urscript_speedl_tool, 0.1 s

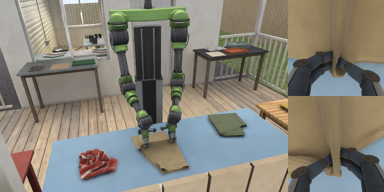R -25 1003 1177, 3 99 -14, 24 -15 -96, 2, tips 0 -9 142, 12 10 144, -12 10 145. L 168 1001 1225, 3 99 -15, -23 15 96, 2, tips 0 8 142, 12 -11 145, -12 -10 145. Base. Camera 1857, -2 45 89, 100 4 0

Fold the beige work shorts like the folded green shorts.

speedl(in_tool([0.001, -0.003, 0.035, 0.15, 0.07, 0.01]), a=5) # right
rq_move(255) # right
set_thumb([0.000, 0.000, 0.000]) # right
set_index([0.000, 0.000, 0.000]) # right
set_middle([0.000, 0.000, 0.000]) # right
speedl(in_tool([0.000, -0.001, 0.043, -0.16, -0.07, 0.01]), a=5) # left
rq_move(255) # left
set_thumb([0.000, 0.000, 0.000]) # left
set_index([0.000, 0.000, 0.000]) # left
set_middle([0.000, 0.000, 0.000]) # left
set_base([0.000, 0.000, 0.00])
